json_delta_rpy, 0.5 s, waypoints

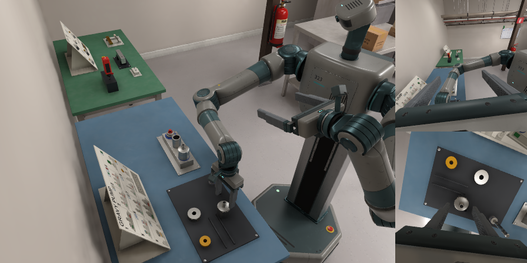R 638 -64 105, 0 0 -100, -8 -100 0, 70. L 547 39 577, -24 -92 -31, -97 22 9, 128. Base. Camera 1185 405 1076, -50 -57 -65, -75 66 -1

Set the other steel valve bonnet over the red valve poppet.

{"right": {"position": {"x": -0.2, "y": -0.9, "z": -69.1}, "rotation": {"roll": 0.4, "pitch": 0.1, "yaw": -0.1}}, "left": {"position": {"x": -0.1, "y": -0.3, "z": 0.0}, "rotation": {"roll": 0.0, "pitch": -0.1, "yaw": 0.0}}}
